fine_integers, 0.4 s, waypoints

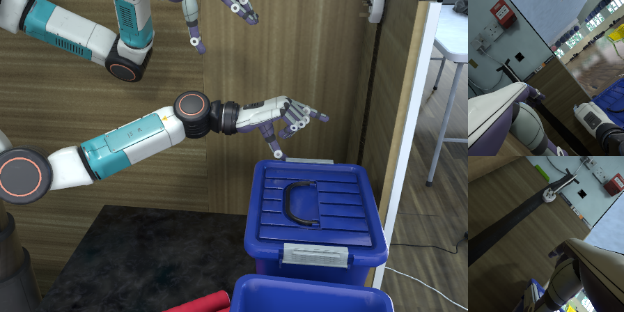R 781 -18 210, 77 -6 -64, 64 13 76, 65, tips 16 -10 122, 15 103 119, 7 36 86, -9 32 78, -18 32 70. L 621 40 393, 49 -1 -87, -87 0 -49, 93, tips 15 10 122, 21 -103 119, 4 -105 123, -13 -106 119, -28 -102 98. Camera 746 -799 606, -11 86 -49, 99 13 0
78115,-1779,20958,15800,17479,6763,6464,1567,-1004,12215,1529,10295,11865,669,3625,8628,-874,3166,7808,-1790,3210,6966,62069,4009,39323,-19297,19408,-5133,9310,1501,972,12202,2125,-10344,11904,401,-10497,12289,-1253,-10558,11938,-2836,-10152,9841

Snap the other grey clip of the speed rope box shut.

73491,-3590,25343,15916,17130,7695,6417,1461,-994,12180,1535,10257,11865,670,3631,8642,-879,3089,7668,-1753,3200,6962,62040,4009,39345,-19291,19404,-5130,9310,1499,969,12203,2126,-10341,11905,401,-10493,12290,-1255,-10561,11937,-2837,-10151,9842
